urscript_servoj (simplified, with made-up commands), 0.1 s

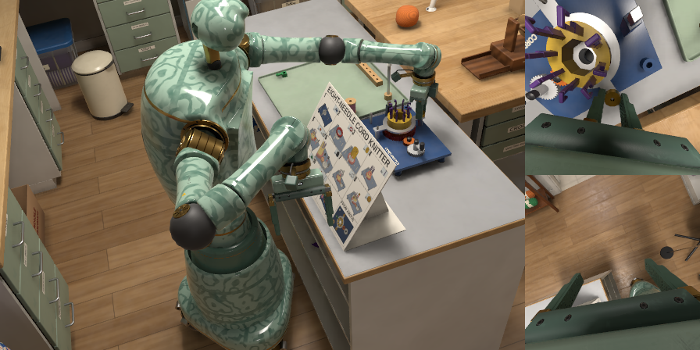R joints 157 77 -125 137 -146 148 -113, 345 -399 283, 10 -40 -91, -96 -26 1, 110. L joints 85 21 -64 42 103 -114 -146, 659 263 91, 0 0 -100, 36 93 0, 26. Torso joints 281. Base. Camera 482 -1248 1241, -18 71 -68, 98 13 -12
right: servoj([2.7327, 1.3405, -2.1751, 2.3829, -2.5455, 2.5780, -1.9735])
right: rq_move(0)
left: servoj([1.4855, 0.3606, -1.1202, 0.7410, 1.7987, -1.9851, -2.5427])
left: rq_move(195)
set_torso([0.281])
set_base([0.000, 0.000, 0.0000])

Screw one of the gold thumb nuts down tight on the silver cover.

right: servoj([2.7317, 1.3397, -2.1746, 2.3829, -2.5450, 2.5775, -1.9725])
left: servoj([1.4790, 0.3587, -1.1019, 0.7392, 1.7867, -1.9918, -2.7334])
left: rq_move(216)
set_base([0.000, 0.000, 0.0003])
